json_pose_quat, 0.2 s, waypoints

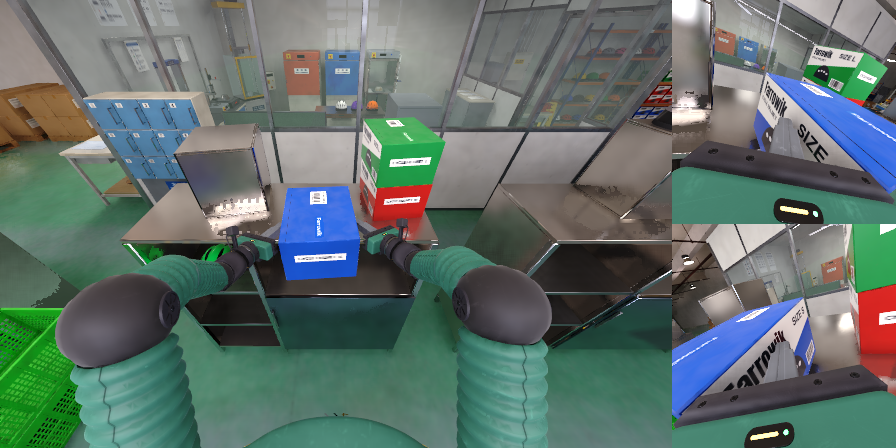R 702 -73 1437, 82 54 -17, 53 -84 -10, 0. L 680 189 1439, 90 -39 -19, -38 -92 9, 0. Base. Head 0 41. Camera 121 1 1946, 75 0 -66, 0 -100 0
{"right": {"position": [0.702, -0.073, 1.437], "rotation": [0.218, -0.744, -0.182, -0.605], "gripper": 0.000}, "left": {"position": [0.680, 0.189, 1.439], "rotation": [0.157, 0.761, -0.120, 0.618], "gripper": 0.000}, "base": [0.000, 0.000, 0.000], "head": [0.001, 0.719]}

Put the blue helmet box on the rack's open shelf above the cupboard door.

{"right": {"position": [0.650, -0.086, 1.439], "rotation": [0.221, -0.743, -0.179, -0.606]}, "left": {"position": [0.638, 0.152, 1.440], "rotation": [0.183, 0.753, -0.147, 0.615]}}
